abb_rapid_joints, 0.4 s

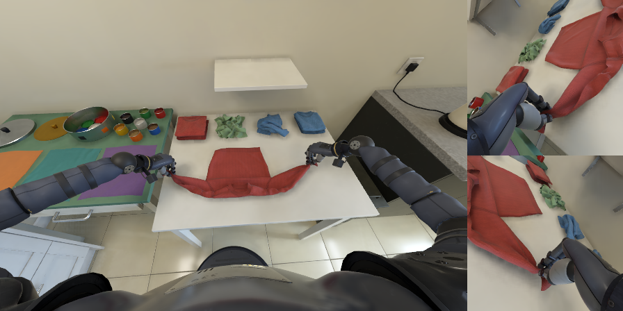R joints 18 60 -27 86 84 -51 -38, 518 -393 54, 0 0 -100, 78 63 0, 0, tips 13 39 125, 22 51 126, 2 51 126, -13 47 122, -28 48 109. L joints 52 63 -81 103 63 -33 7, 501 251 54, 0 0 -100, -78 63 0, 2, tips 13 -36 125, 22 -52 126, 4 -54 127, -13 -48 122, -28 -49 109. Torso joints 739. Base. Camera 124 -5 662, 60 -4 -80, -7 -100 0
T_ROB_R: MoveAbsJ [18.0,59.5,-26.9,85.9,83.7,-51.3,-38.3], vmax, fine, tool0;
T_ROB_R: g_MoveTo 0.0;
T_ROB_R: Set_thumb [13.4,39.2,124.9];
T_ROB_R: Set_index [21.6,50.6,125.7];
T_ROB_R: Set_middle [2.3,51.2,125.9];
T_ROB_R: Set_ring [-12.7,46.7,121.8];
T_ROB_R: Set_little [-27.8,48.4,109.4];
T_ROB_L: MoveAbsJ [52.4,63.3,-81.0,103.4,62.7,-33.2,7.0], vmax, fine, tool0;
T_ROB_L: g_MoveTo 1.6;
T_ROB_L: Set_thumb [13.5,-36.4,125.4];
T_ROB_L: Set_index [21.6,-51.9,126.1];
T_ROB_L: Set_middle [4.2,-54.0,126.5];
T_ROB_L: Set_ring [-12.6,-47.5,122.2];
T_ROB_L: Set_little [-27.9,-49.3,109.4];
Set_torso [738.9];
Set_base [0.0,0.0,0.0];

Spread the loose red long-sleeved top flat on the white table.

T_ROB_R: MoveAbsJ [14.2,62.2,-25.5,88.3,83.2,-48.1,-34.1], vmax, fine, tool0;
T_ROB_R: Set_thumb [20.6,79.5,102.6];
T_ROB_R: Set_index [18.3,27.3,114.8];
T_ROB_R: Set_middle [4.7,39.7,119.8];
T_ROB_R: Set_little [-27.8,49.0,109.4];
T_ROB_L: MoveAbsJ [50.4,64.9,-79.7,106.0,56.7,-33.7,15.0], vmax, fine, tool0;
T_ROB_L: g_MoveTo 0.0;
T_ROB_L: Set_thumb [20.0,-79.1,102.6];
T_ROB_L: Set_index [18.4,-27.3,114.2];
T_ROB_L: Set_middle [4.4,-41.1,119.8];
T_ROB_L: Set_ring [-12.5,-47.7,122.0];
T_ROB_L: Set_little [-27.8,-49.6,109.4];
Set_base [0.1,0.0,0.0];
